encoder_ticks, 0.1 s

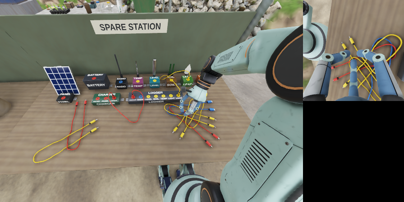R joints 12 12 109 19 79 2, 316 8 104, -41 38 -83, 80 -28 -53, 20, tips 0 -18 147, 16 9 147, -15 9 147. Torso joints 141. Base. Head -3 54. Camera 57 206 581, 58 -3 -81, -5 -100 0
2181,2184,3286,2267,2947,2070,20,0,-18,147,16,9,147,-15,9,147,141,0,0,2048,2015,2667

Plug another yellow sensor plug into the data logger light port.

2200,2238,3290,2307,2977,2190,20,0,-18,147,17,10,147,-16,9,147,141,0,0,2048,2014,2665
